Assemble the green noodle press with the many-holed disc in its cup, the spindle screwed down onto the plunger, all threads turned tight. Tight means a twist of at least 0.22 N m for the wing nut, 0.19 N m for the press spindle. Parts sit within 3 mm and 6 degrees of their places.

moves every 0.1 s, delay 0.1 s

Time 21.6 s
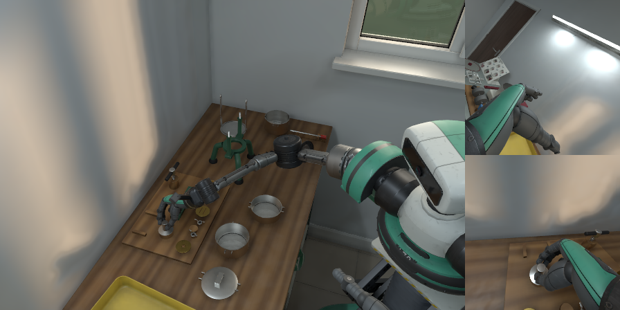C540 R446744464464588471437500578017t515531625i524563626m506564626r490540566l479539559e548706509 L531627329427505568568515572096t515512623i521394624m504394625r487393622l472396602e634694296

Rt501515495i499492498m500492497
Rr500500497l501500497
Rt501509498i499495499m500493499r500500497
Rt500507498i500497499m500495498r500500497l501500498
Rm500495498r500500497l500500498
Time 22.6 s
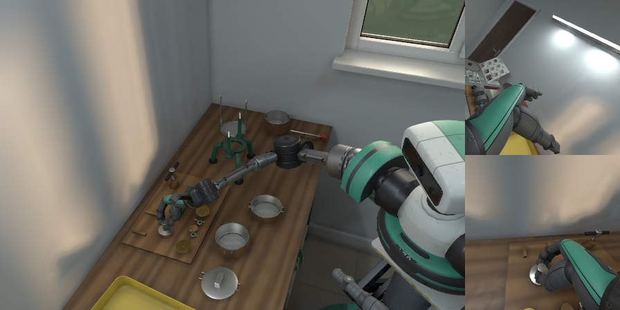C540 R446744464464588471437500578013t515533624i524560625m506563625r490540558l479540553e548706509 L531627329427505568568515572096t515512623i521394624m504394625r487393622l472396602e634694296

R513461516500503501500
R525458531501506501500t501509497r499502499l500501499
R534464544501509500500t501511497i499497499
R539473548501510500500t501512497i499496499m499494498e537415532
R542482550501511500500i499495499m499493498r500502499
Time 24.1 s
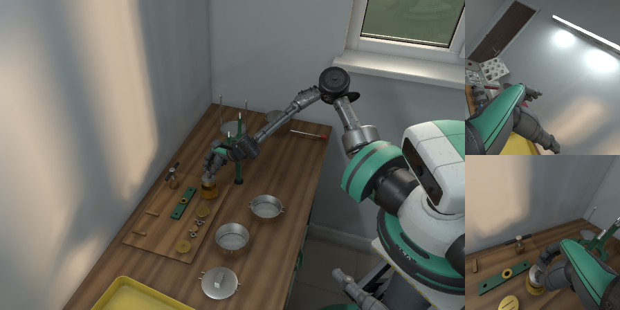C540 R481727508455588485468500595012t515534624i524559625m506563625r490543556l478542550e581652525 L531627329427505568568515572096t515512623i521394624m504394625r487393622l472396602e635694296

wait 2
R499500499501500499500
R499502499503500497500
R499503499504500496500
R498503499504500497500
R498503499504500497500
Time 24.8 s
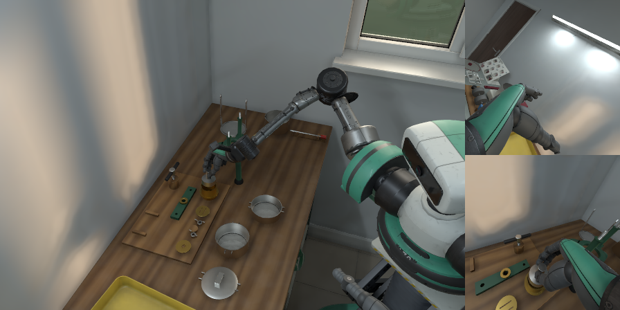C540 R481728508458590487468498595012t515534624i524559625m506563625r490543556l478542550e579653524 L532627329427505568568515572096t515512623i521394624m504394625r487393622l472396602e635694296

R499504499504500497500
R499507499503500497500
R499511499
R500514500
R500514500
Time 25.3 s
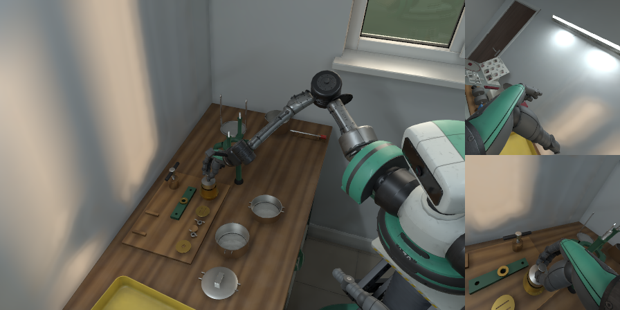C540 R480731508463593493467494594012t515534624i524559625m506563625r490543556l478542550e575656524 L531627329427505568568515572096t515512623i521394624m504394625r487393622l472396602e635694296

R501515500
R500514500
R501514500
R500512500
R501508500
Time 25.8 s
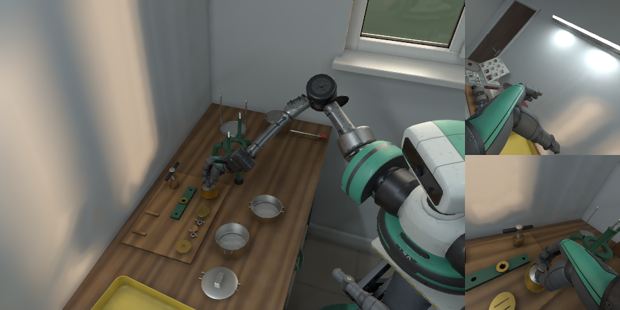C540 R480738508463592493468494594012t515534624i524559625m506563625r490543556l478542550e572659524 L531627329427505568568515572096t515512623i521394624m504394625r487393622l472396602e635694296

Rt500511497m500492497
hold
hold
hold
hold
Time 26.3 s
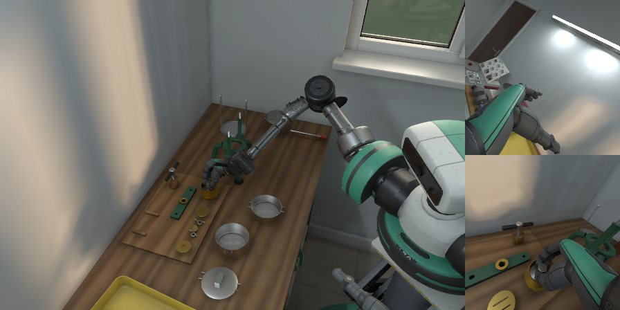C540 R480741508463592493468494594012t515534624i524559625m506563625r490543556l478542550e571660524 L531627329427505568568515572096t515512623i521394624m504394625r487393622l472396602e635694296

R500499500t500506498i499498499m500496498
Rt500500499i500499500m500499500
Rt500499500i500501500m500501500
Rt500499500i500502500m500502500
Rt500498500i500503500m500502500
Rt500498500i500503500m500503500
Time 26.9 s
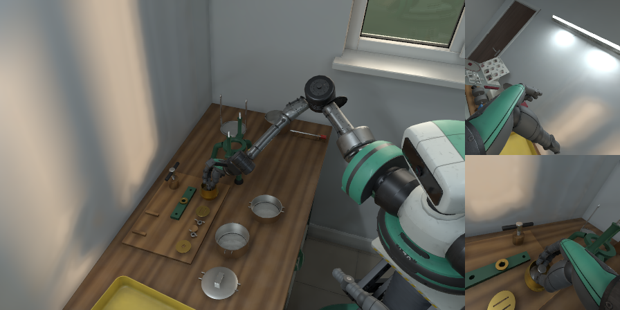C540 R480741508463592493468494594016t515532624i524560625m506565625r490543556l478542550e571660524 L531627329427505568568515572096t515512623i521394624m504394625r487393622l472396602e635694296

Rt500496500i500504500m500503500
Rt500496500i500504500m500501499r500500503l500499503
R500500500m501500500r500498506l501497504
Rr500496505l501498506
Rr500498505l500499503
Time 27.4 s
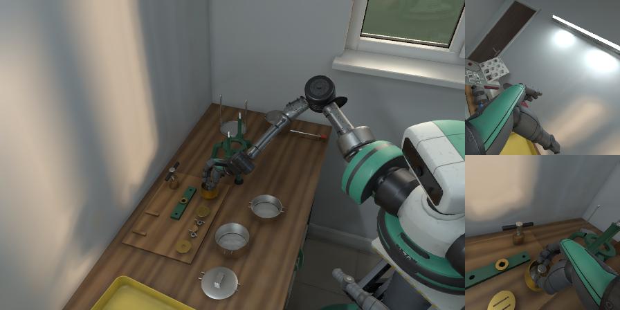C540 R480741508463592493468494594024t515527624i524566625m506567625r490542560l479539554e571660524 L531627329427505568568515572096t515512623i521394624m504394625r487393622l472396602e635694296

Ri500501501r500499503l500500502
Rl500500502
Rr500500502
hold
R500498500t500496501i500503500m499503500l501500501
R500492500501499499500t500489501i500508500m499509500r500500501
R499485500502496497500t500481500i500513500m500514500l500500501
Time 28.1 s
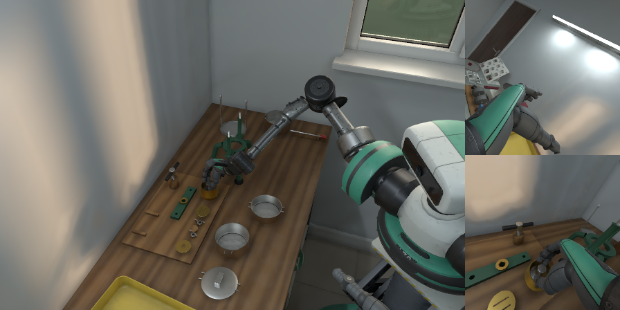C540 R480741508463592493468494594026t515527624i524568626m507568625r490540565l478539558e571660525 L531627329427505568568515572096t515512623i521394624m504394625r487393622l472396602e635694296

R498485500505489491500t500478499i500516500m500516500l500500501
R498489501508483484500i500515500m500515500
R497492501510479480500t500493500
R497494501508478481500
R497495501506481484500
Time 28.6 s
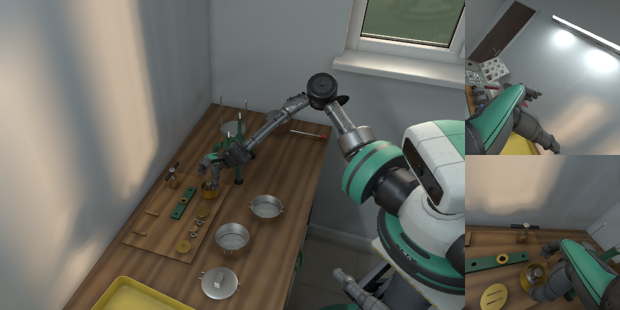C540 R480735508482598496448494585071t515503624i524589626m506589626r490540566l479539559e572657524 L532627329427505568568515572096t515512623i521394624m504394625r487393622l472396602e635694296

R498495501503486488500t500501500
R499497500502493493500
R500498500501497498500
hold
hold
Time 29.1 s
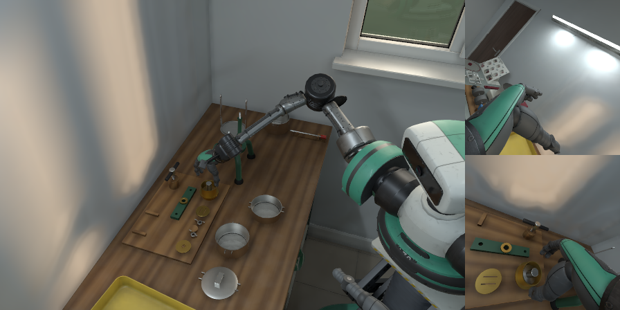C540 R479734508500600500431500572072t515503624i524590626m506591626r490540566l479539559e570657523 L531627329427505568568515572096t515512623i521394624m504394625r487393622l472396602e635694296

hold
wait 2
R500506500
R500513500
R500521500
R500523500
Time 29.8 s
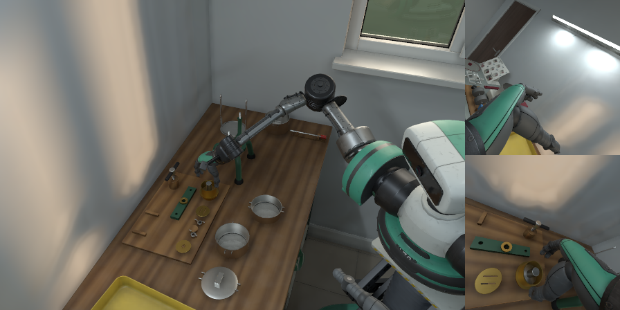C540 R479735508500600500431500572072t515503624i524590626m506591626r490540566l479539559e570658523 L532627329427505568568515572096t515512623i521394624m504394625r487393622l472396602e635694296

R501523500
R501518500
R500510500
R500503500
hold
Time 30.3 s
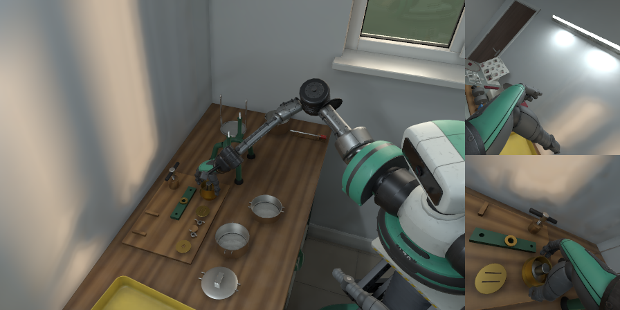C540 R479746508500600500431500572072t515503624i524590626m506591626r490540566l479539559e567662523 L531627329427505568568515572096t515512623i521394624m504394625r487393622l472396602e635694296

hold
Rt500506500i500496500m500495500
Rt500512500i500491500m500489500
Rt500513500i500490500m500488500
Rt500510500i500490500m500489500
Rt500498500i500496500m500500499
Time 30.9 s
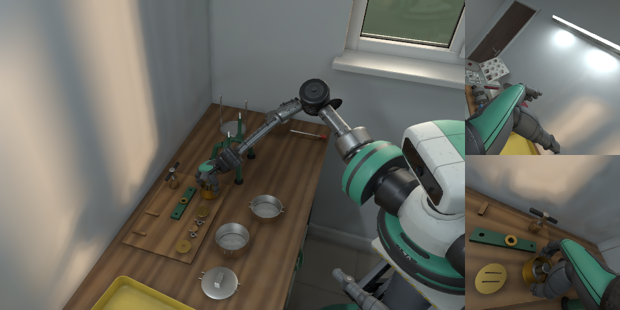C540 R479746508500600500431500572055t515512624i524582626m506581626r490540566l479539559e567662523 L531627329427505568568515572096t515512623i521394624m504394625r487393622l472396602e635694296

Rt500502500i500499499m500498499
Rt501511499i499496499m500494498r500500498l500501498
Rt501520497i499493499m500490498r500500497l501500497
Rt501521497i499491499m500490498r500500497l501501497
Rt501521497i499490499m500488498r500500497l501501498
Ri499489499r500500497l501500498
Rr500500497l500500498
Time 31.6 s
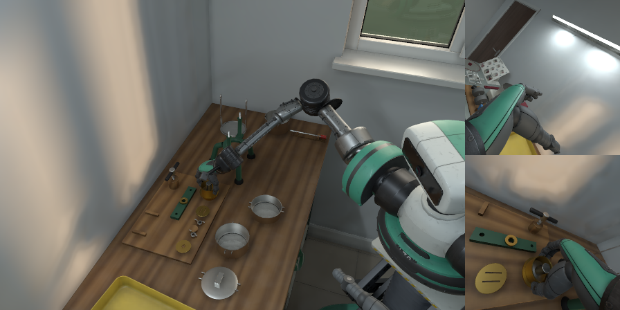C540 R479746508500600500431500572051t515513624i524579625m506580625r490540562l479540556e567662523 L531627329427505568568515572096t515512623i521394624m504394625r487393622l472396602e635694296

Rt501521497i499490499r500500497l500500498
R501497500
R501486500r500501497l500501498
R501471501500498500500
R502451505500494500500
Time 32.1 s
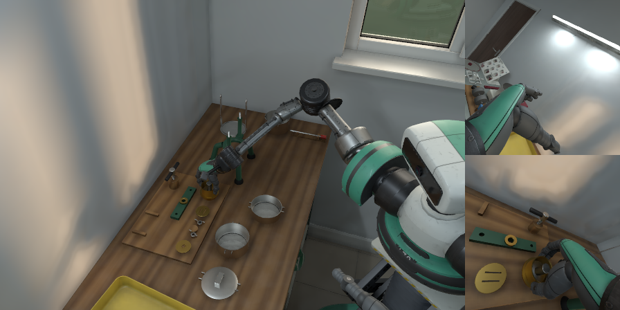C540 R480745508500600500431500572051t515513624i524578626m506579626r490540559l479540553e568661523 L531627329427505568568515572096t515512623i521394624m504394625r487393622l472396602e635694296

R505438509500489500500r499501499l500501499
R508432515500485500500
R511433520500483500500
R514437524500481500500r500502499l500500499
R515439527500480500500
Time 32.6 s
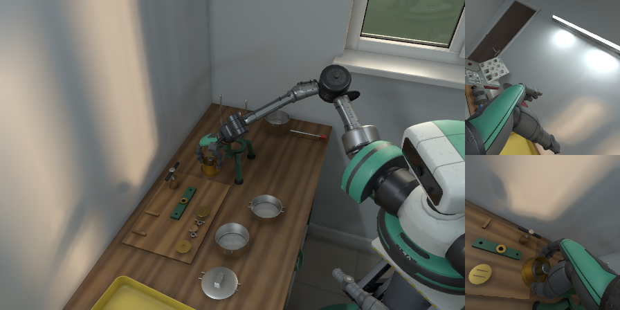C540 R482717514500600500418500557051t515513624i524579626m506579626r490541557l478542551e582649523 L531627329427505568568515572096t515512623i521394624m504394625r487393622l472396602e635694296

R516440529500479500500
R518441531500479499500
R519444534500480499500
R521447537500481499500
R523453541500483500500
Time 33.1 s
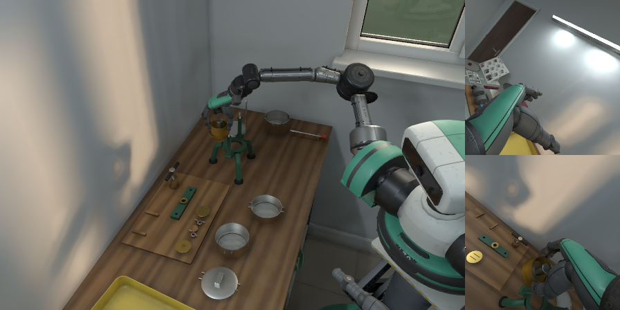C540 R490691527500600500404500529051t515513624i524578626m506579626r490543556l478542551e598651527 L531627329427505568568515572096t515512623i521394624m504394625r487393622l472396602e635694296

R525463544500485500500
R524491542501487500500
R521519536501489499500
R513535523501491499500
R506532510500493500500
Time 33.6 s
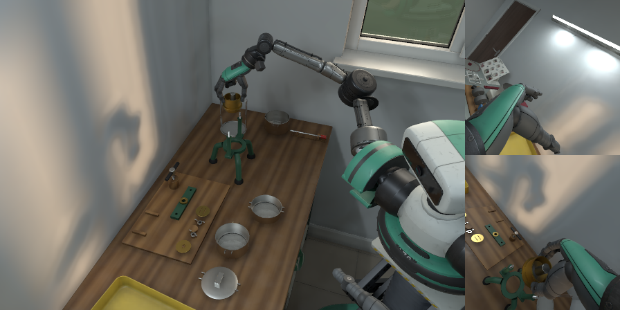C540 R502678549500600500400500502051t515513624i524578626m506579626r490543556l478542551e602659530 L532627329427505568568515572096t515512623i521394624m504394625r487393622l472396602e635694296

R501520501500496500500
hold
hold
R501497499
hold
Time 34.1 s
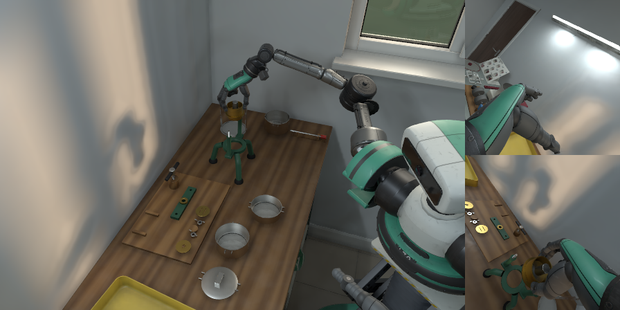C540 R504688551500600500400500495051t515513624i524578626m506579626r490543556l478542551e604664532 L531627329427505568568515572096t515512623i521394624m504394625r487393622l472396602e635694296

hold
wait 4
R501497499
hold
hold
hold
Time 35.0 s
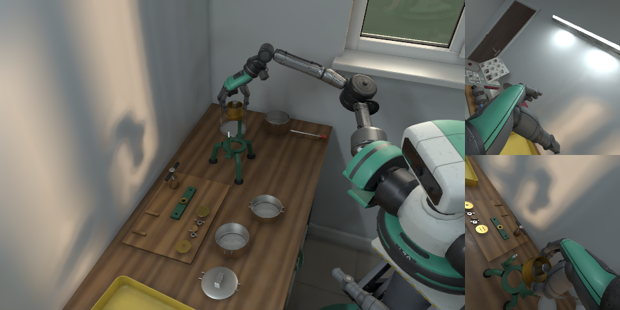C540 R504688551500600500400500495051t515513624i524578626m506579626r490543556l478542551e604663532 L531627329427505568568515572096t515512623i521394624m504394625r487393622l472396602e635694296

R500509499502499499500
R499522497503499498500
R499535497503500498500
R500541498e507504501
R501545499501500499500
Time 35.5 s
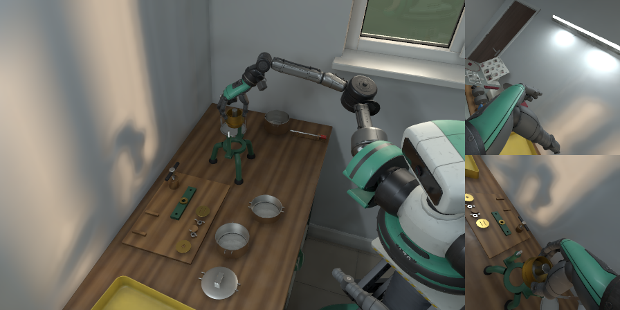C540 R503698550502600503400502495051t515513624i524578626m506579626r490543556l478542551e605665532 L531627329427505568568515572096t515512623i521394624m504394625r487393622l472396602e635694296

R501545500
R500539500
R500530499
R500516499
R501504499
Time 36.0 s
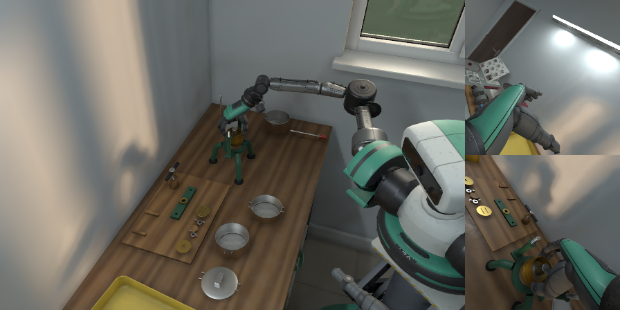C540 R503718550503600503400503495051t515513624i524579626m506579626r490543556l478542551e607668533 L531627329427505568568515572096t515512623i521394624m504394625r487393622l472396602e635694296

hold
hold
hold
R500499500
R500501500
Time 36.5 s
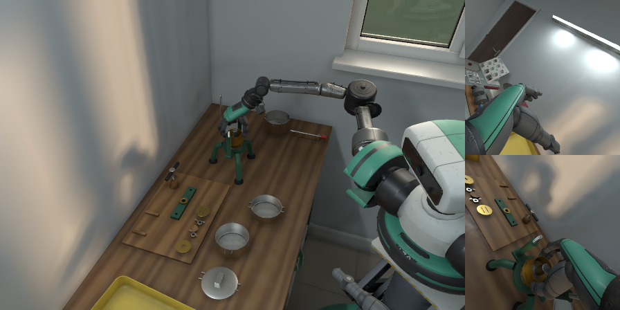C540 R504719550503600503400503495051t515513624i524578626m506579626r490543556l478542551e607668533 L531627329427505568568515572096t515512623i521394624m504394625r487393622l472396602e635694296

R500503500
R501504499
R501504499
R501504500
R500504500
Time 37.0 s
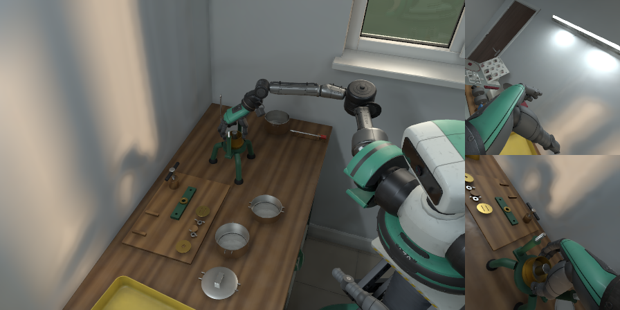C540 R503721550503600503400503495051t515513624i524578626m506579626r490543556l478542551e607669533 L531627329427505568568515572096t515512623i521394624m504394625r487393622l472396602e635694296

R500505499
R501504499
R501504500
R501503500
R501504499
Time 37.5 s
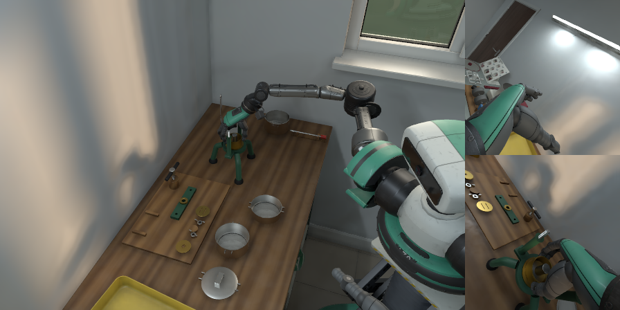C540 R503724550503600503400503495051t515513624i524578626m506579626r490543556l478542551e607670533 L531627329427505568568515572096t515512623i521394624m504394625r487393622l472396602e635694296

R501504499
R500498500
hold
hold
R501498499500500500500
